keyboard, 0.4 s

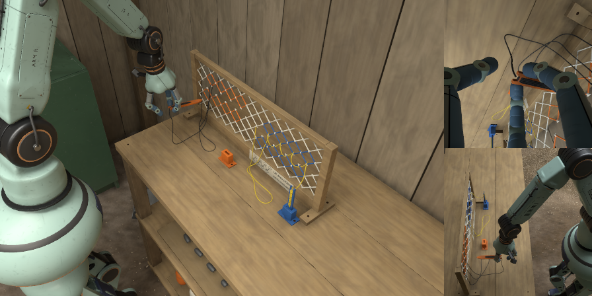R -174 753 1015, 16 98 10, 84 -19 51, 30, tips 0 -35 147, 15 7 148, -15 7 149. Base. Camera 1742, -1 68 74, 100 1 0

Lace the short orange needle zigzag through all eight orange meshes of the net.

> d29 f24 w19 x15
